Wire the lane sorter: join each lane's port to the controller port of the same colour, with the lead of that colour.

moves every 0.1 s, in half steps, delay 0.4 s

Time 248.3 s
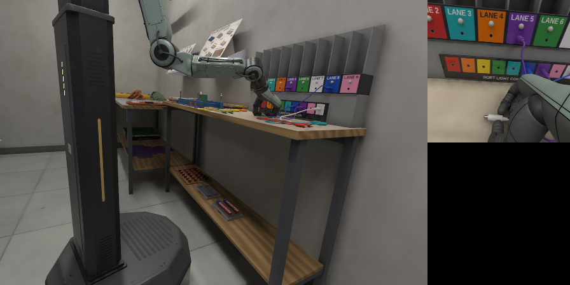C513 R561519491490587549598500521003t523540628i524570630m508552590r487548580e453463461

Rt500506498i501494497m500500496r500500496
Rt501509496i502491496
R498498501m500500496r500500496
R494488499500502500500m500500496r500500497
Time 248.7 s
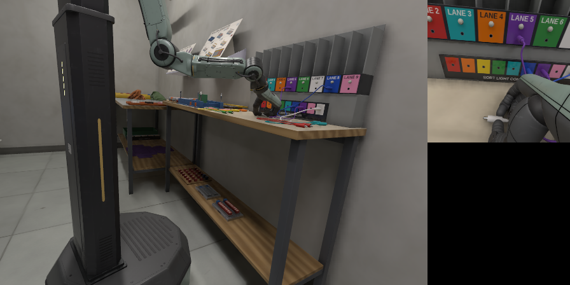C513 R561519491490587549598500521000t522540629i524567631m508552590r487548580e453463461

R487478495500504500500t500506497i500494497m500500496r500500497
R466478482500512500500t500504498i500496498m500500496r500501497
R445484472500518500500m500500496r500501497
R437486460500524500500t500505498m500500496r500501497
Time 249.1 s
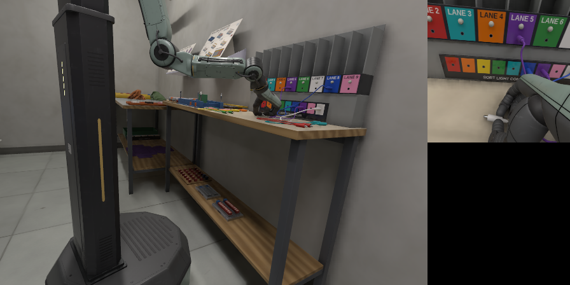C513 R561518491490587549598500521000t523541629i525566631m508553585r487548575e452463461

R439482452500530500500t500506498i501495498r500501497
R459478446501532502500i501494497m500501498
R482476445501534502500t500507497i501493497m500501498r500501498
R495474443500536500500t501508496i502493496r500502498
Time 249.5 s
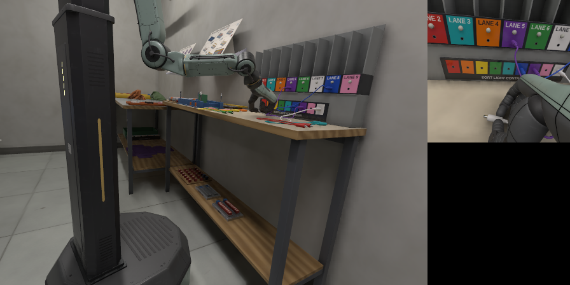C513 R553514486496587550600500510000t523541629i525566631m508553580r486549571e437466462

R501470441500536500500t501509496i502492496
R508468444500534500500
R518466452500534500500
R528466459500536500500
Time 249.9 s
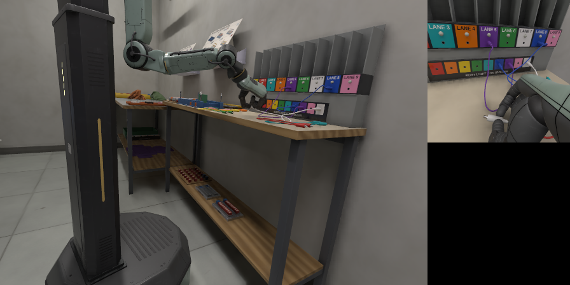C513 R545509474508586550599500484000t523541629i525566631m508554577r486551568e425466464

R538466467500536500500
R545466474500536500500
R551462480500536500500
R554462480499536498500
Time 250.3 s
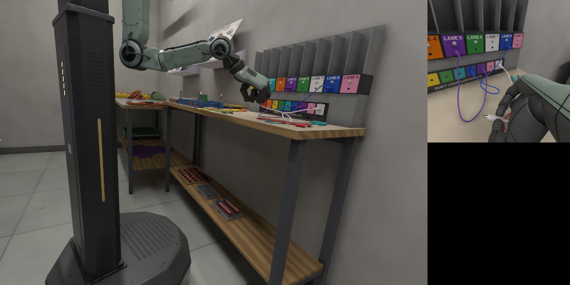C513 R548501462521586546591500458000t523542629i526566631m508554576r486552567e424466464

R554464480499536498500
R554464483500536500500
R553466486500534500500
R559474494500530500500
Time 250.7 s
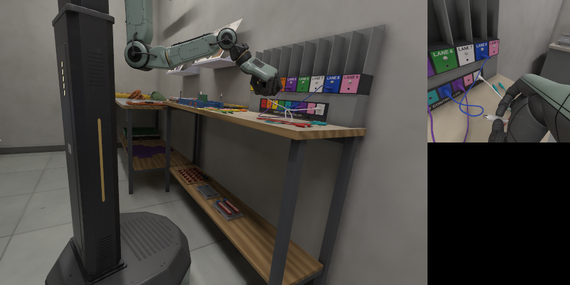C513 R559493456534586539576500434000t523542629i526566631m508554576r486552567e433466462

R567482506500524500500
R571494520
R571502530
R559506530
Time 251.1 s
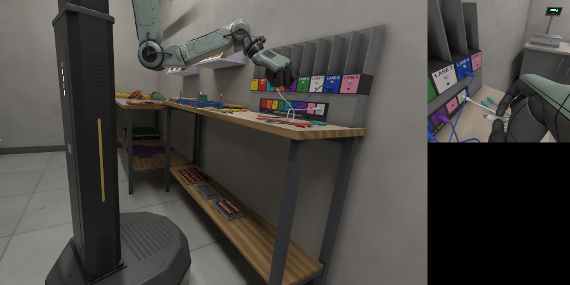C513 R572486452543586529555500417000t523542629i526566631m508554576r486552567e447465462

R544506523500500500500
R522502512
R504500502
Rt500507497i500493496
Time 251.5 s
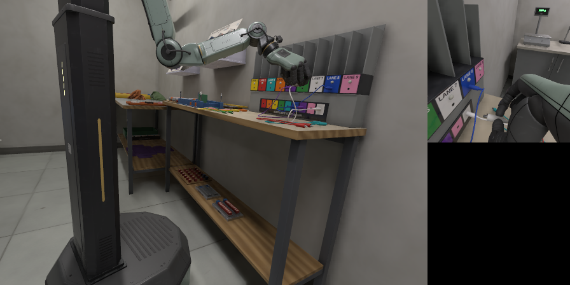C513 R588485457545586525549500413000t523542629i526566631m508554576r486552567e462461464

Rt500505498i500495498
Rt500504498i500496498r500499501
Rm500500501
R504500502500502500500
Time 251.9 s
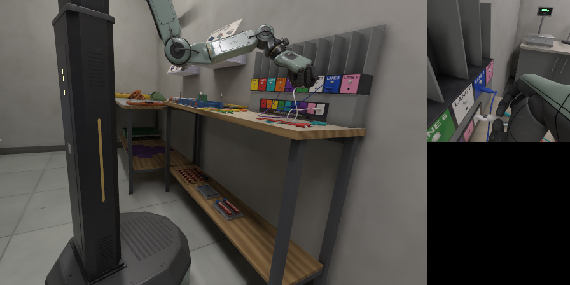C513 R592486459545586525549500413000t523542629i526566631m508554576r486552567e465460465

R518502509500508500500r500500501
R534504515500512500500
R537504519498508501500
R530500516
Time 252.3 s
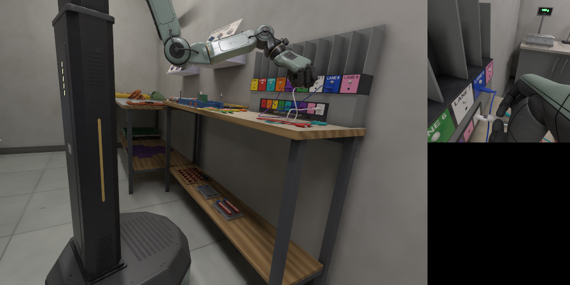C513 R592486459545586525548500413000t523541629i525566631m508554577r486551568e465460465

R519498511
R510498508m500500501
R506498506
R508498504
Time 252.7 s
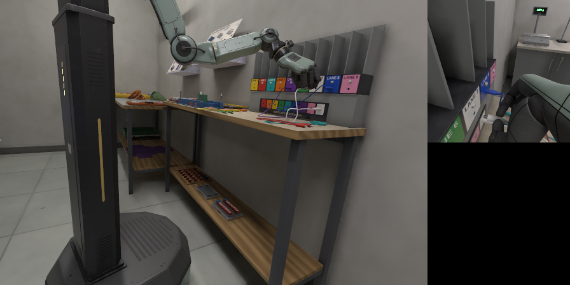C513 R599486462546586522543500410000t523541629i525566631m508554577r486551569e473456467

hold
hold
Rt501505498i501495497m500500499
Rt501504499i501496498r500500499
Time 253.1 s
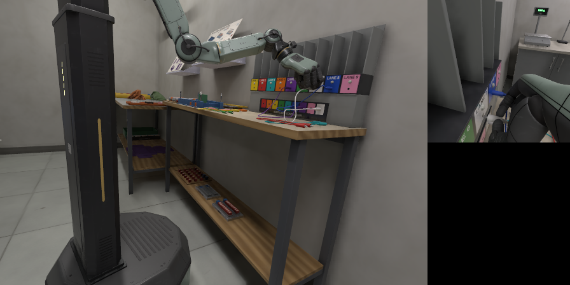C513 R601486464546586522543500410000t523541629i525566631m508554578r486551569e475455468

Rt501505498i501495497r500499500
R501500502t501509496i502492495m500500501
R502498503t502514493i503487492r500500501
Rm499500500r500501500
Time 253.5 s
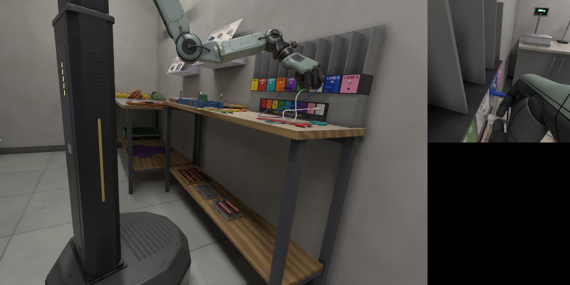C513 R602486464546586522543500410000t522541629i525566631m508554577r486551569e475455468

R503500505t502516492i503485491m500500499r500501499
R507500507t503519490i504483489
R510498508t503521488i504481486m500500499
R514496510t504523486i505478484
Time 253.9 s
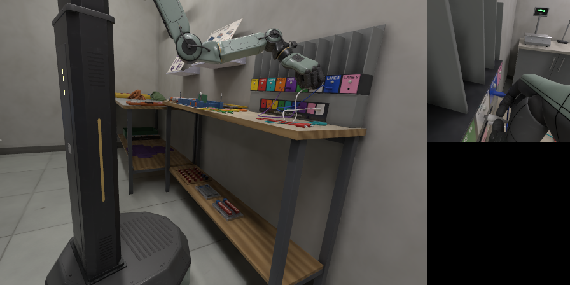C513 R602486464546586522543500410000t522542629i525566631m508554578r486551569e475455468

R518496512t504525485i505476482
R519494514
R519494514i506476482
R516496513r500500499
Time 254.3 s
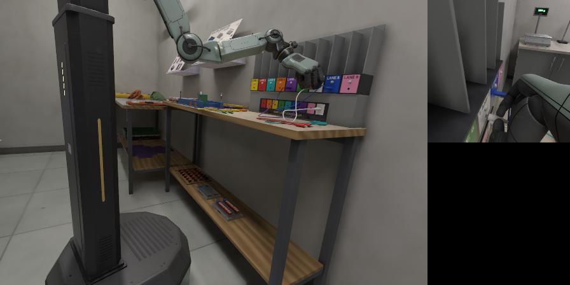C513 R602486464546586522543500410000t522543629i525566631m508554577r486552568e476455468

hold
hold
hold
R492494498t503513493i503487492
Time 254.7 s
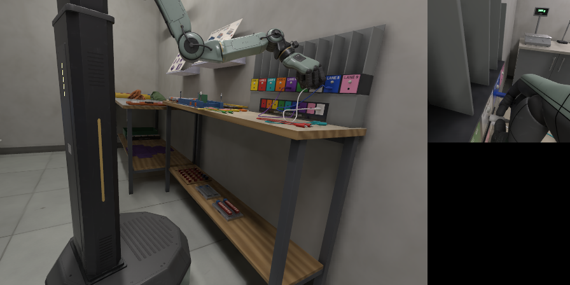C513 R604485465546586522543500410000t519543628i525566632m508554576r486552568e477454469

R471492489500496500500t500500499i500499500
R443486473498492501500t499499500i499500500
R416484465499492503500i498500499
R406490482500500500500t500497500i499504499m500499503r500499503
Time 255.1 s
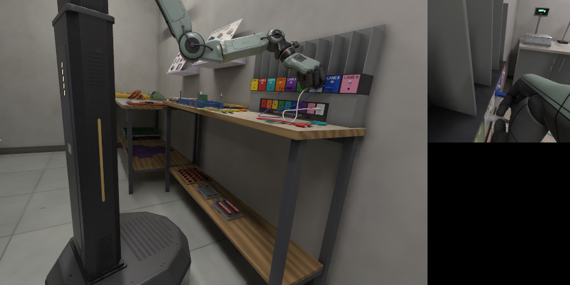C513 R604485466546586522543500410000t520543628i525566632m508554576r486551567e477454469

R407502505500510500500t501494500i499508499m500499507r500499506
R407512519499516503500t502491500i499510499m500500507r500499506
R405514523499518503500t502494501m500500507r500499507
R403514524500518500500t501498501i499503500m500500506r500499506
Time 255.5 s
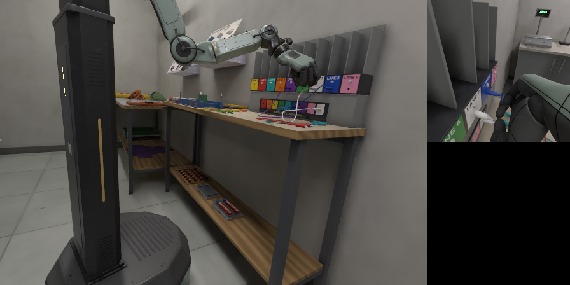C513 R591482461545586523546500411000t520543628i525567632m508553576r486551567e463460466

R401514525500518500500m500500505r500499505
R405518530501518502500t500501500r500499503
R410522539501518502500
R416528547501516502500
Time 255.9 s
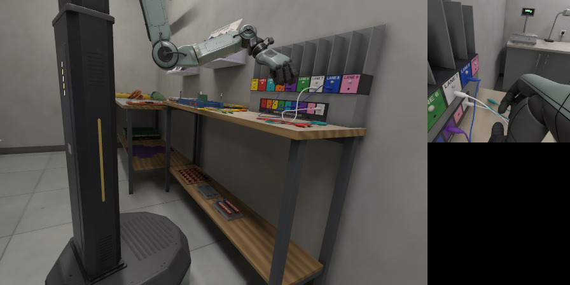C513 R572484463547587518537500407011t522535628i524576631m508553584r487550574e450464466

R418532550501516502500
R419534552499518503500
R422534555499518503500
R424536556501518502500
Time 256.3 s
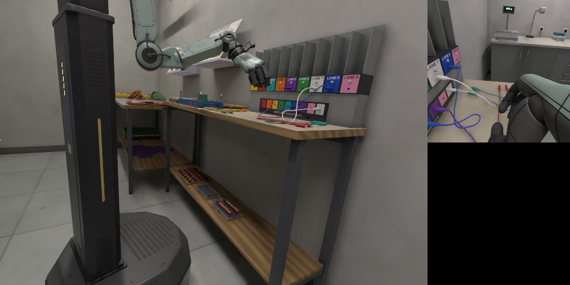C513 R549489471549586511522500402010t522536629i523577631m508553589r487548579e432466464

R426538555501516502500
R432544553501516502500
R441548552501516502500
R454542543501512502500
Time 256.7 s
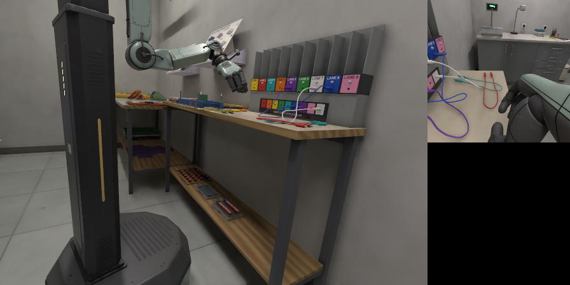C513 R531496483550586504508500400010t522536629i523577631m508553589r487548579e428466461

R468534531502508503500
R483520518502506503500
R494506506
hold
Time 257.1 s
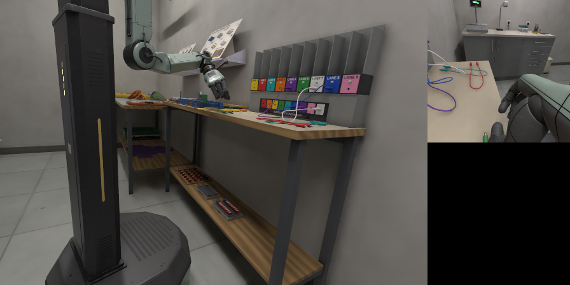C513 R517505494551586497496499400010t522536629i523577631m508553589r487548579e429466462

hold
R500502500
Re500490500
Re500478500
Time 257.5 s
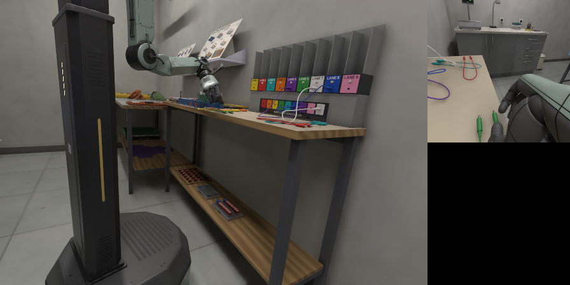C513 R514509497550586496492500400010t522536629i523577631m508553589r487548579e430466463

Re500472500
Re500470500
Re500468500
Re500472500
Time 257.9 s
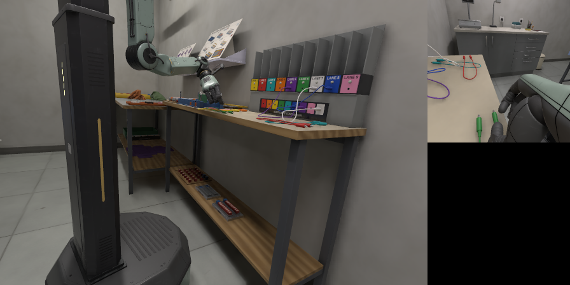C513 R514509497550587497492500400010t522536629i523577631m508553589r487548579e430464463

R500498500
Re500492500
hold
R500500500
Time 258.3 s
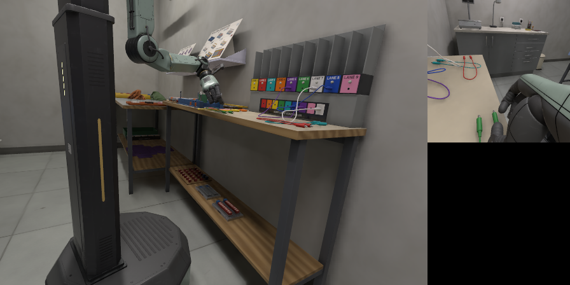C513 R514509497550586496492500400010t522536629i523577631m508553589r487548579e430457463

hold
hold
R504508495500512500500t500498500i500502500
R507518488498524501500
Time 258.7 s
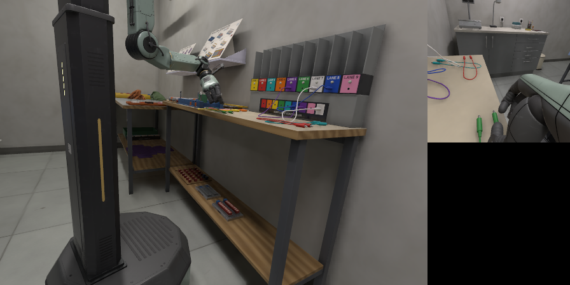C513 R514509497550587497492500400010t522536629i523577631m508553589r487548579e430456463

R511520488498528501500
R511522488500530500500
R508526490500528500500
R503526493500526500500
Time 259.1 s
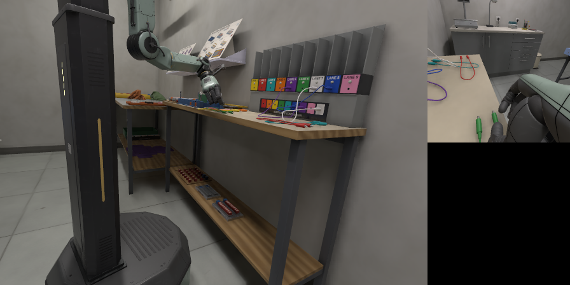C513 R515511495549587492484500401012t522534629i523579631m508553589r487548579e432456466

R502524499500522500500
R503520501500516500500
R501510502501508502500
hold
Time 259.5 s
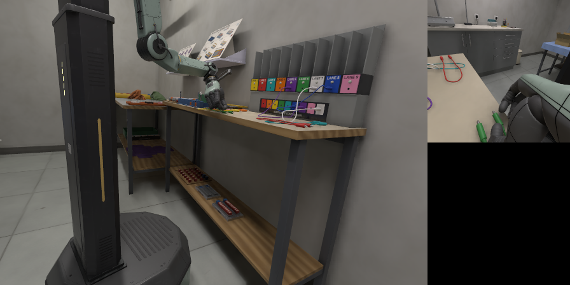C513 R516516493547586481462500407013t522534629i523579631m508553589r487548579e439455473

R499504498
Rt500499501
Rt500501500i500498500
R500502500t499505500i500495500
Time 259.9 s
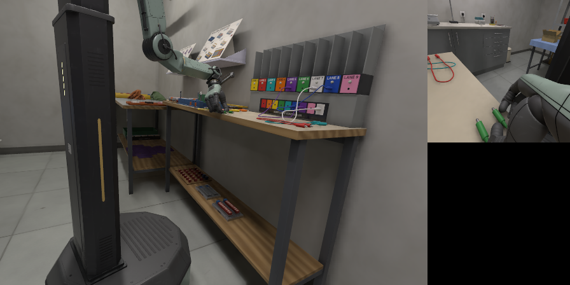C513 R516519493545587478455500411012t522534628i523579631m508553589r487548579e442455475

R500500500
Ri500495500
Rt500502500i501495500
Ri501495500
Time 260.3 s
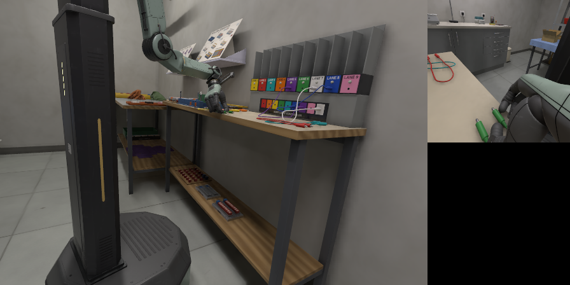C513 R516519493545587478455500410011t523535628i524577630m508553589r487548579e442455475

Rt500502500i501495500
Rt500502500i501495500
Rt500500499i500498499
Rt500504498i500495497m500500498r500500498
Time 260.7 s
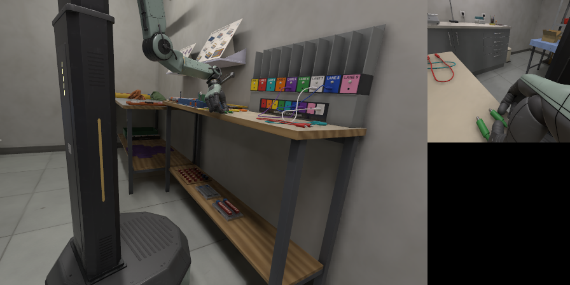C513 R516519493545587478456500410004t523539628i524571631m508553589r487548579e442455475

Rt500508497i501493496m500500496r500500496
hold
Rt501504500i501497499m500500496r500500496
Rt501503500m500500496r500500497
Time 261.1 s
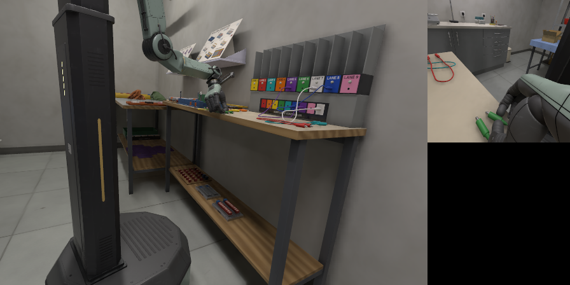C513 R516519493545587478456500410001t523540628i525567630m508553589r487548579e442455475

R500498500500498500500m500500496r500500497
R499492498500486500500m500500496r500501497
R501482497500472500500i500496499m500500496r500501497
R501472497499464498500
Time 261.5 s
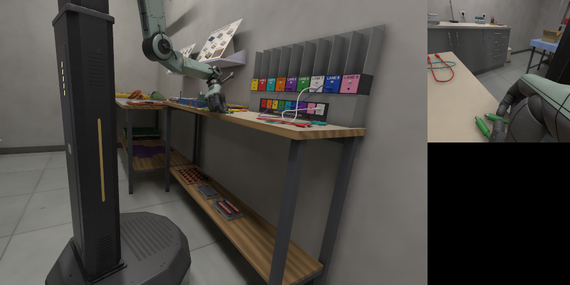C513 R516519493545587478456500410000t522542628i525566630m508553584r487549574e442455475

R503468498499464498500t500504499i500496498r500501498
R506468498500464500500t501505498i501495497m500501499
R509466499500464500500t500504498i501496498m500501499r500501498
R514464500499464498500t501505498i501495498r500501499
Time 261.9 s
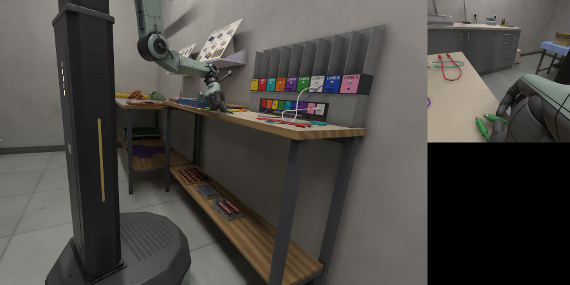C513 R516515493548587486473500404000t522541629i525566631m508553578r487549570e436456469

R523462502499464498500t501506497i501494497m500500499r500501499
R541458506501464497500t501507497
R558458511502464499500t501506498m500500499
R569468513500466500500t500507497
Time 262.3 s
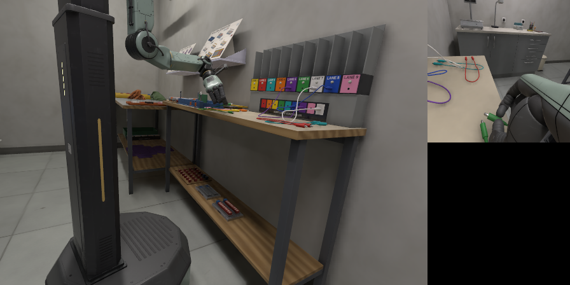C513 R519507493549587500501500400000t522541629i525566631m508554577r487551568e428456461

R574480513499468498500i501493496
R581502513501472497500t501508496i502492495
R590522512502478496500t501509496
R596532510502482496500
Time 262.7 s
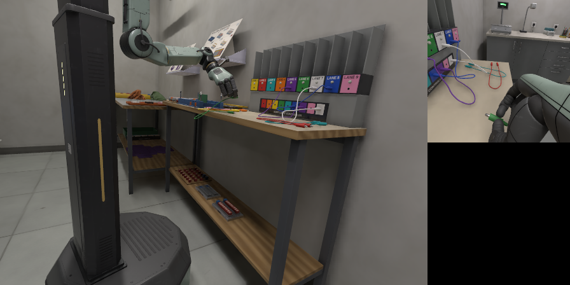C513 R530499496547587514528500404000t522541629i525566631m508554576r487551568e426456460

R595534506501486497500
R589526500501492497500
R580514494
R565508492
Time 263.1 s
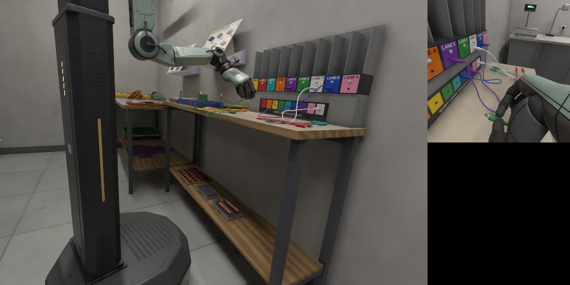C513 R550502499545586523546500411000t522542629i526566631m508554576r487551568e434456466

R549506494
R527504497
hold
Rt501508496r500500499
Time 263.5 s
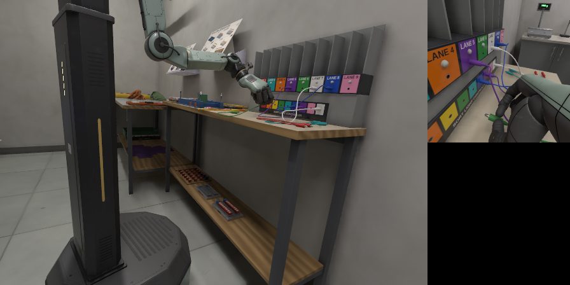C513 R568506498545586525549500413000t522542629i526566631m508554576r487551568e446454471

Rt500506498i500494497m500500499
R503502501499502503500t500505498i500495498m500501500
R520502508495504511500m500500501r500500501
R537502516491506516500
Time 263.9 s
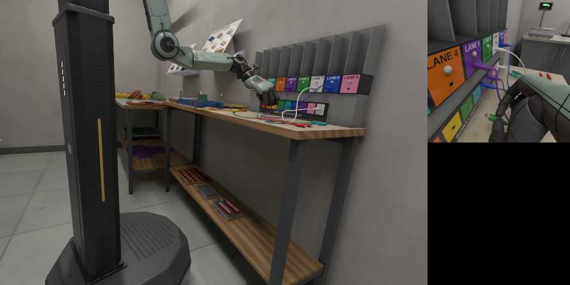C513 R571506498545586525549500413000t522542629i526566631m508554576r487551568e449454472

R540500516493504512500i501494497
R530500516r500500501
R517500510
R509498506
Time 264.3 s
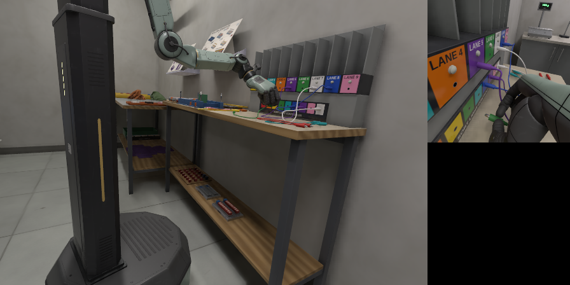C513 R575507499540589521546500411000t522542629i525566632m508554577r487551568e457451476

R509496506500500500500m500500501
R511498505
Rt501507497i501493496m500500499
Rr500500499
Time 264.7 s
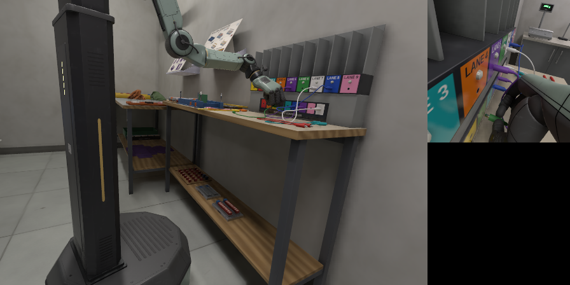C513 R580507501538590519546500411000t522542629i525566632m508554577r487551569e463449479

Rt501508496i501492495
R501498502t501509496i502491495
Rt501510495i502490494
Rt502514493i503487492m500500501
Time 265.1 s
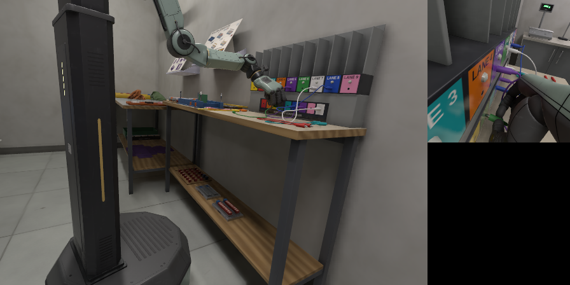C513 R581507502538590519546500411000t522542629i525566632m508554576r487551569e464449479

R502494503t503522488i504480486r500500501
R502492503t504527484i506475482
Rt504527483i506475481r499500500
R508494504t504527483i506474481m500500499r500500499
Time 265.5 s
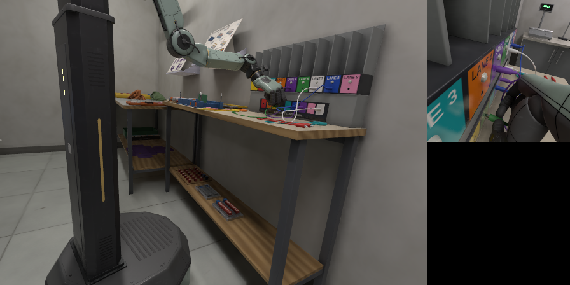C513 R581507502539590519546500411000t522542629i525566632m508554576r487551568e464449479

R512494507i506474480
R514494510
R518494512
R522492514
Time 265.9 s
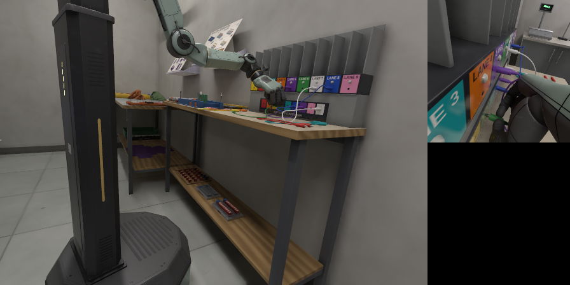C513 R581506502538590519546500411000t522543629i524566632m508554577r486551568e464448480

R523490516
R524490518
R523490516
hold
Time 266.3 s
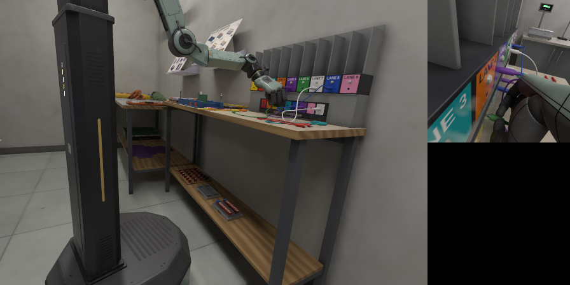C513 R582506503538590519545500411000t520544629i524566633m508554576r486551568e466448481

hold
Rt506525484i506474480
R518492512t505517490i504483487m500499504r500499503
Rt503503497i501498495m500498509r500497508
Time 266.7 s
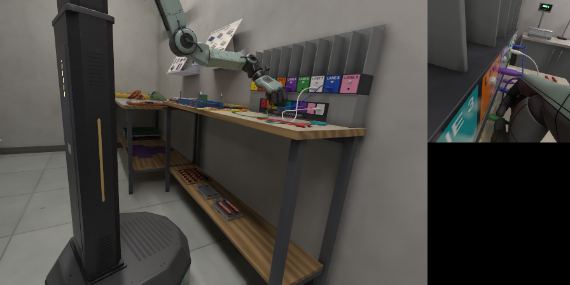C513 R583506504539590519544500410000t520544629i524566633m508554576r486551568e467447481

Rt502495500i499507498m500501509r500498507
Rt502494501i499507499m500500508r500499507
Rt501493501i499507499m500500506r500500505
Rt501498501i500504500
Rr500500502
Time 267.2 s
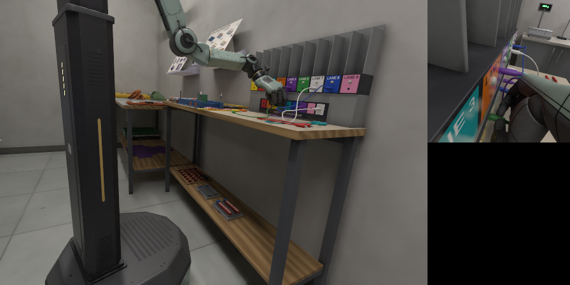C513 R583506504540590520544500410000t521544628i524568631m508552582r487549573e467447481

R508496502t500501500
R501498497
R493502493
R489504491i500499500
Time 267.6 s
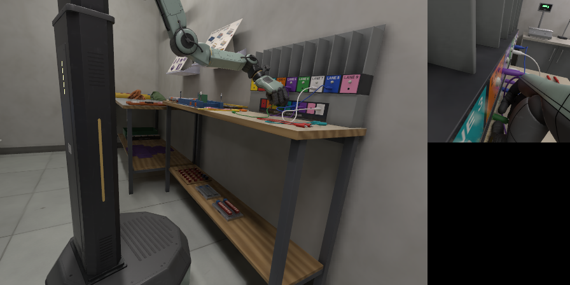C513 R584506505541589520544500410007t523538629i524576630m508552590r487549579e467447482

R486506490
R483506490
R486504490
R491504494i500499500
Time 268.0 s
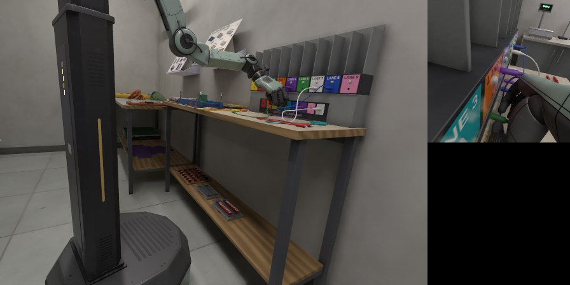C513 R583506504540590520545500411006t522539629i524576630m508552590r487549580e465448481

hold
hold
hold
Rt500501500i500498500
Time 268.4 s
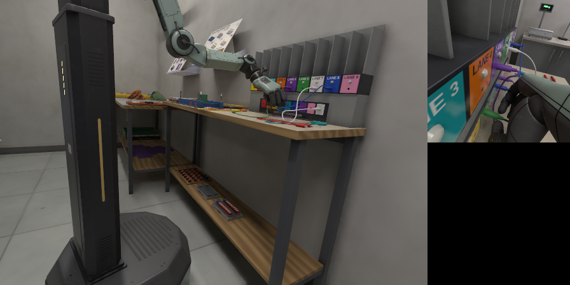C513 R580507502538590519546500411006t522539629i524575630m508552590r487549580e463449479

Rt500504500i500495500
hold
Rt500504500i501495500
Rt500503500i501495500
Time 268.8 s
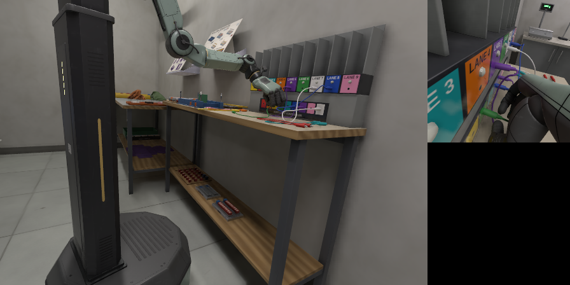C513 R579508502538590519546500411005t522539629i524574630m508552590r487549580e463449479

Rt500503500i501495500
Rt500503500i499500500
Rt501505497i501494497m500500499r500500499
Rt502516491i503484491m500500496r500500497
